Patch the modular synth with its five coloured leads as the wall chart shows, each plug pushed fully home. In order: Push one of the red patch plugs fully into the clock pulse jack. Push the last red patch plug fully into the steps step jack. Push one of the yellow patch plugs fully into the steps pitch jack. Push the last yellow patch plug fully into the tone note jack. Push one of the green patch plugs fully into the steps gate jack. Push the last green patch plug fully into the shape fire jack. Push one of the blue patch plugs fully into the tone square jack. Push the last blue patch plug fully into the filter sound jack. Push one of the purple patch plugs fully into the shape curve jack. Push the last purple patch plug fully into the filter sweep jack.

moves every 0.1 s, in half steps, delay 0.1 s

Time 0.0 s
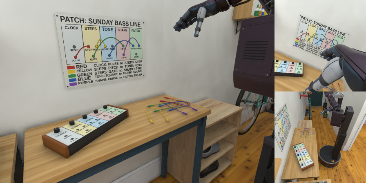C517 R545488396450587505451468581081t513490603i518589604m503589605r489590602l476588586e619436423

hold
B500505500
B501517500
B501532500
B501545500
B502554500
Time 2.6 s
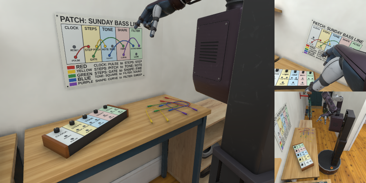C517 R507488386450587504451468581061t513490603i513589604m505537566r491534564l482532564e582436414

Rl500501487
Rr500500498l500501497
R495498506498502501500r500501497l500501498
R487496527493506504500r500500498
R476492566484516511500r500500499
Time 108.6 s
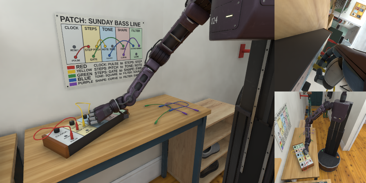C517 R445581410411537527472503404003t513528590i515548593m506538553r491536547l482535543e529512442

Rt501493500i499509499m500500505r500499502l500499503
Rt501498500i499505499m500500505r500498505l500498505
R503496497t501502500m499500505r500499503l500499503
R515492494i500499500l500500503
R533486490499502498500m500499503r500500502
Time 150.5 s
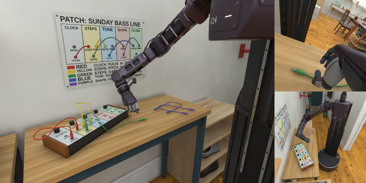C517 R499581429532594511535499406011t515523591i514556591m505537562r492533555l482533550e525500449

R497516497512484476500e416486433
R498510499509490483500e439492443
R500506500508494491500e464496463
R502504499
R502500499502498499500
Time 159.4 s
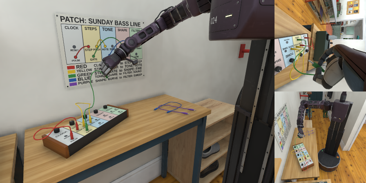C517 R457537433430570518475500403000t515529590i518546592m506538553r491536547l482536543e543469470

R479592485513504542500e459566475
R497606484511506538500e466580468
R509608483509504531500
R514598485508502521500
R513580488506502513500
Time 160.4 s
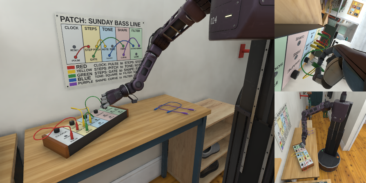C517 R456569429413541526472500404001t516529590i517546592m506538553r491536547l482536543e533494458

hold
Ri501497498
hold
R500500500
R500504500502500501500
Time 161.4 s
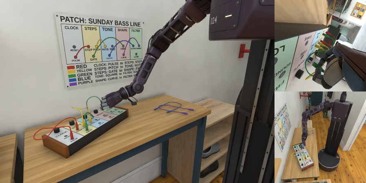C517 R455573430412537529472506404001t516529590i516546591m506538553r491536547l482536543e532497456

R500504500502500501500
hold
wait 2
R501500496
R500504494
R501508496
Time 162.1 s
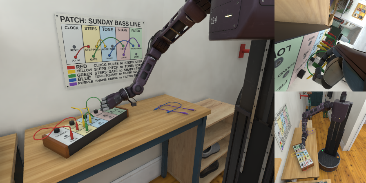C517 R455574430412537529472507404001t516529590i516546591m506538553r491536547l482536543e532498455

R501510498
R501510498
R499508498
R501508498
R501508498
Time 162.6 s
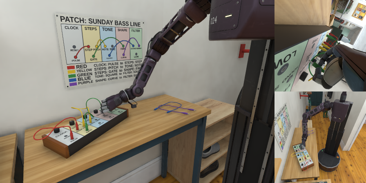C517 R455576430412537529472507404001t516529590i516546591m506538553r491536547l482536543e531499454

R505504496
R509502495
Rt500505498i500496498
R504500499t500506497i500495497
Rt500505498i500496498
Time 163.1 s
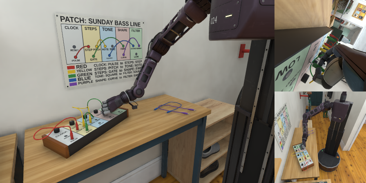C517 R456577429412537529472507404001t516529590i516546591m506538553r491536547l482536543e531500454

R501498498t501504498
hold
hold
hold
Rt500507497i501493497m500500501r500500501l500499501
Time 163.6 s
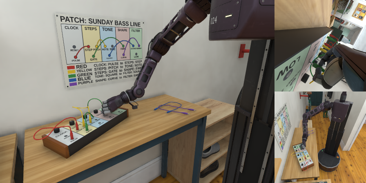C517 R456577429412537529472507404001t516529590i516546591m506538553r491536547l482536543e532500454

R502502499t501511494i502490494
R502506499t501512494i502489494
R502510499t501513494i502488493m500500499
R502512499t502515492i503485490r500500499l501500499
R502514501t503517490i503483487
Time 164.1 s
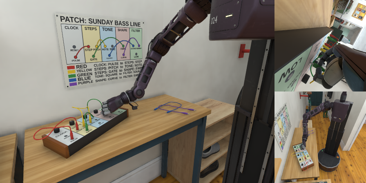C517 R456578429411536529472506404000t514530590i516547592m506538553r491536548l481535543e531501453

R503516503t504519488i504481485
R502516501t504521485i505479483
R502518501t505523483i506478481
R502520501t506524483i506477480
R502520499
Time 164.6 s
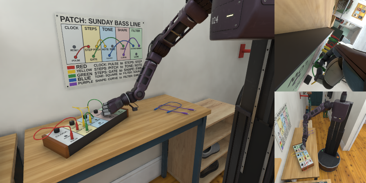C517 R456580429411536529471506404000t513531589i515547592m506538552r491536547l482535542e531502452

R502518499
hold
R500506500
R501502498
hold
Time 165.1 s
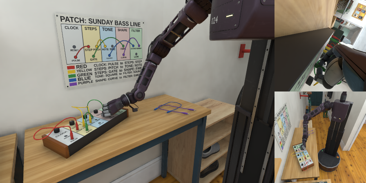C517 R457581429411536529472506404000t514531590i515546592m506538552r491536547l482535542e531503451

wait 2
Rt502513492i503486491
Rt499500500i500499500
Rt500498500i500502500
Rt500496500i499504500
Rt501492501i499510500m500499502r500500501l500500501
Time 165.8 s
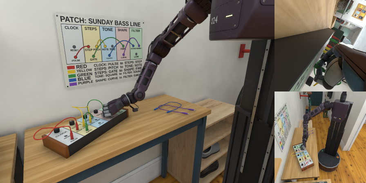C517 R457581429412537529472507404003t513528590i515548592m506538552r491536547l482535542e531503451

R498500499t501491501i499510499m500499506r500497503l500499502
Rt501496500i500505499m500499507r500498505l500498505
Rt501500500i500501500m500499506r500499503l500499503
R509494495m500500504r500500502l500500502
R524488491t500501500r500501503l501500501
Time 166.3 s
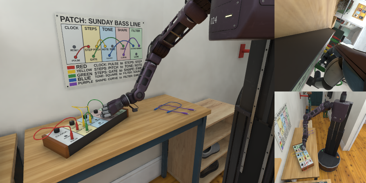C517 R457581429412537529472507404012t515522591i515556592m506536561r491534551l481533546e531503452

R549474490499502496500r500501503e522472533
R574456490498504492500m500500501r500501503l500500501e538452549
R585440504495510485500r500500502l500500501e547432561
R576432525491516476500l500500501
R566440545486522467500l500500501
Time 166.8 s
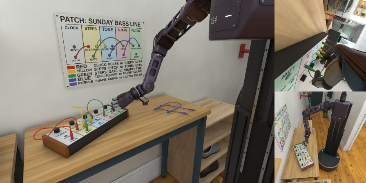C517 R474570430418547534466507406011t514523590i514556592m506536562r492534555l482533548e541489464

R565460558483524465500l500500501
R570484567482524466500l500500501
R573504570480524468500
R573514570480526468500l501500501
R572520566481528470500
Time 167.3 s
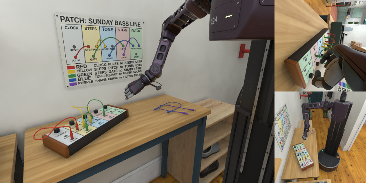C517 R491567445441571538450505414011t514523590i514556592m506536562r492534555l482533549e550475471

R566520562479530473500
R558516554478534475500
R551514545476538476500
R545510541477540478500
R541508534477542480500
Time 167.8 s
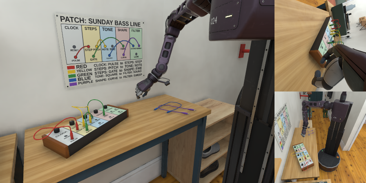C517 R507572460471589535428503431011t514523590i514556592m506536562r492534555l482533550e556469472

R538506530476544482500
R536504529475544485500
R533504526473542487500
R530502524474542489500
R528502523474544491500
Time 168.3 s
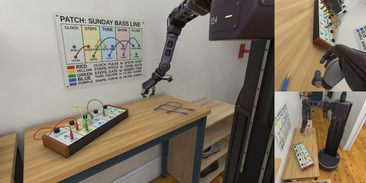C517 R518573468496598518406502465011t514523590i514556592m506536562r492534555l482533550e558465473

R528502523473546493500
R527502521472544496500
R528502519472544498500
R528502517473544500500
R528504517473546502500
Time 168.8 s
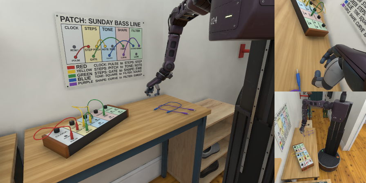C517 R526574473502600494400502503011t514523590i514556592m506536562r492534555l482533550e559465473

R526506517472546504500
R526508517473546508500
R525512515476544509500
R524516512476542509500
R522520510476542511500
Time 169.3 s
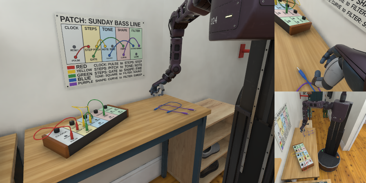C517 R532577477488595472409501541011t514523590i514556592m506536562r492534555l482533550e558470473

R518524505479538513500
R511528501483532513500
R505528496486524510500
R500524494492516507500
R498516494497508503500
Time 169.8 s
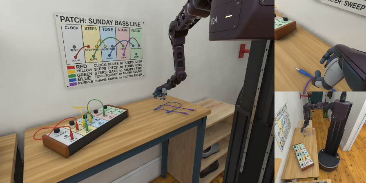C517 R534583477471589463422501562011t514523590i514556592m506536562r492534555l482533550e558481470

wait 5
R498498499
hold
hold
hold
R493508490500502500500e488512495
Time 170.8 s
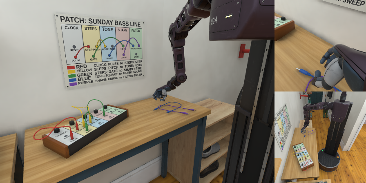C517 R534584477471588464423500563011t514523590i514556592m506536562r492534555l482533550e558482470

R486520481500504500500e487522491
R479534473500504500500
R481542470
R484542475500502500500
R489536483
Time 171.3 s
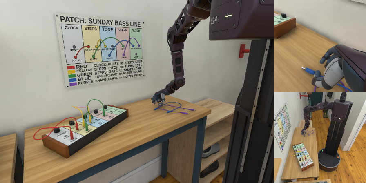C517 R530591472470588464424500565011t514523590i514556592m506536562r492534555l482533550e555490467

R493526490502502499500
R496516495
R499508496
hold
hold
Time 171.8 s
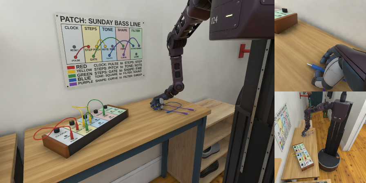C517 R529596471469588465425500566011t515523590i515556591m506536562r492534555l482533550e555493465

Rt500503501i500497501
R499502498t500505501i500496501
Ri500495501
Ri500495500
Rt499502500i500495500
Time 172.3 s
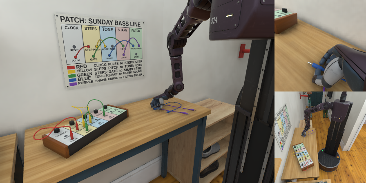C517 R529596471469588465425500566005t516527591i515551592m506536562r492534555l482533550e555493465

Ri501495500
Rt499497500i501495500
Rt499498500i500499500
Rt499503498i500497498m500500499r500500499
Rt500508497i501495497m500500497r500500497l500500498
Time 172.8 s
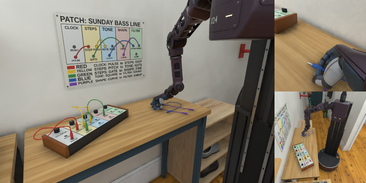C517 R528596471469588465425500566003t515526590i516547591m506536562r492534555l482533550e555493465

Rt501511495i502492495
R501498498t501509496m500500497
R499492498t501510496i501491495m500500497r500500498l501500498
R499480498t500507498i499493497r500500498
R499468498t500504499i498496499m500500497r500500498l501500498
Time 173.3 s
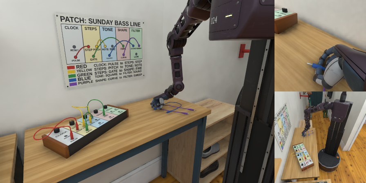C517 R529594471469588465425500566000t515529590i517546591m506536557r492534552l483533547e555492466

R499454498r500500498l500500498
R499444498t501504498i501496498m500500497r500500498
R499444498i501495497r500500498l500500498
R499456496t501506497i501494496m500501498r500501498l500501498
R497472497t501507497i501493496
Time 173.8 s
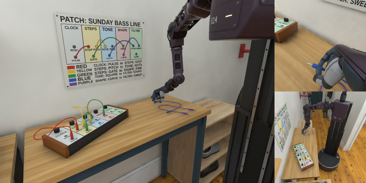C517 R529583471469589465425500566000t515528590i516546591m506536554r492534549l482533544e556481470

Rt501506498i501495497
R499496498t501504499i501496498r500501499l500501499
hold
hold
Rt501504498
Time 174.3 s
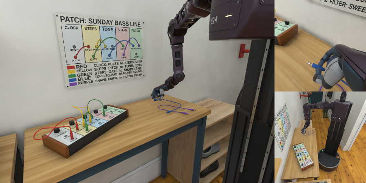C517 R529581470469588465425500566001t515528590i516546591m506537553r492535547l482535543e557478471

R499498498
R502490499500494500500
R504480501502486499500
R507462504503474497500
R510446505503462497500
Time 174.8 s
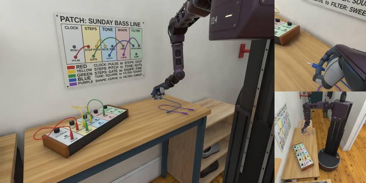C517 R529578471472589463421500561001t516528590i516546591m506537553r492535547l482535543e557476471

R512434507503456497500t501505498
R514430506505454496500t501506497i501495497r499501500
R516428506506454498500t501507497i501494496
R516426506506454498500t501508496i501493495
R518424505506454498500t501509496i501492495
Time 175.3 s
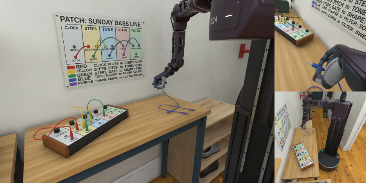C517 R534560473491591460403500523000t516529590i516546591m506537553r491536547l482535543e562456473

R516422506504456499500t501510495i502491495e519438494
R518420505504458501500
R520418504504460501500t501511495i502490494
R520414503504464501500
R520414503504470499500
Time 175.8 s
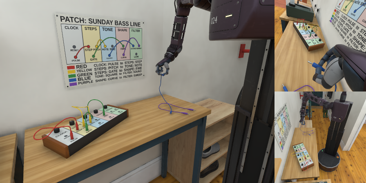C517 R540539475504593464401500487000t516529590i516546591m506537553r491536547l482535543e566439470

R521412502504476501500
R521412500502480501500
R518410499504480501500
R516412497504476501500
R512412497507472502500
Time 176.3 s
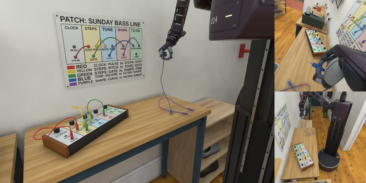C517 R545519476510595470405501470000t516529590i516546591m506537553r491536547l482535543e567424465

R509412495507468504500
R507416494507466504500
R504420493507464504500
R502430493507466504500
R502438493506468505500
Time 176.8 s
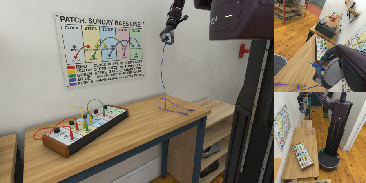C517 R547498475514597480417501444000t516529590i516546591m506537553r491536547l482535543e567410455

R500452494504474505500
R498462494504480505500t501507497i501492496
R498476494503486503500t501504499i500495498r500500499
R499484496501492502500i500495497
R499492496500496500500
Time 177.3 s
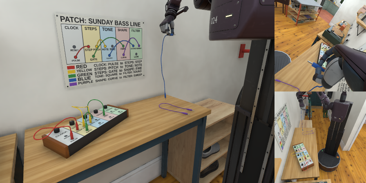C517 R547488474514598487430500429000t516529591i516546592m506537553r491536547l482535542e567404449

hold
hold
hold
hold
hold
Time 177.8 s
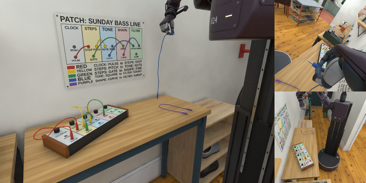C517 R547487474514598487430500428000t516528591i516546592m506537553r491536547l482535542e567403449

R499500496
hold
hold
hold
hold
